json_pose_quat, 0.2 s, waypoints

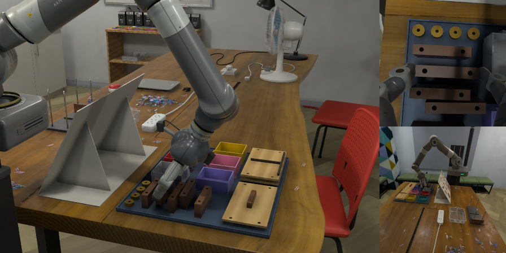R 189 -405 62, 0 50 -87, 100 1 0, 94, tips 0 -53 177, 30 126 155, 0 65 178, -30 126 156. Base. Camera -765 -787 609, 89 30 -35, 32 -95 0
{"arm": {"position": [0.189, -0.405, 0.062], "rotation": [0.182, -0.678, -0.688, -0.182], "gripper": 0.094, "thumb": [0.000, -0.053, 0.177], "index": [0.030, 0.126, 0.155], "middle": [0.000, 0.065, 0.178], "ring": [-0.030, 0.126, 0.156]}, "base": [0.000, 0.000, 0.000]}

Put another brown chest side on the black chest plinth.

{"arm": {"position": [0.196, -0.400, 0.104], "rotation": [0.182, -0.673, -0.695, -0.175], "gripper": 0.080, "thumb": [0.000, -0.037, 0.176], "index": [0.030, 0.126, 0.156], "middle": [0.000, 0.046, 0.179]}}
